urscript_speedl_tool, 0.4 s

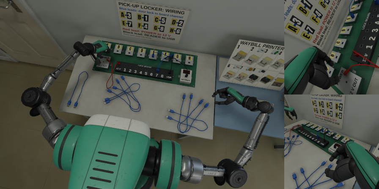R 397 840 257, -62 78 -8, -19 -4 98, 11, tips 15 28 124, 15 66 125, 7 43 74, -10 40 66, -21 40 59. L -243 918 583, -7 99 13, -72 4 -69, 18, tips 15 -24 124, 15 -69 126, 7 -43 74, -10 -40 66, -21 -39 60. Base. Camera 1061, 0 95 32, 100 0 0

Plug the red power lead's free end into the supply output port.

speedl(in_tool([0.000, 0.000, 0.000, 0.00, 0.00, 0.00]), a=5) # right
rq_move(224) # right
set_thumb([0.000, 0.000, 0.000]) # right
set_index([0.000, 0.000, 0.000]) # right
set_middle([0.000, 0.000, 0.000]) # right
set_ring([0.000, 0.000, 0.000]) # right
set_little([0.000, 0.000, 0.000]) # right
speedl(in_tool([0.012, -0.005, 0.087, -0.04, -0.27, 0.15]), a=5) # left
rq_move(208) # left
set_thumb([0.000, 0.000, 0.000]) # left
set_index([0.000, 0.000, 0.000]) # left
set_middle([0.000, 0.000, 0.000]) # left
set_ring([0.000, 0.000, 0.000]) # left
set_little([0.000, 0.000, 0.000]) # left
set_base([0.000, 0.000, 0.000])
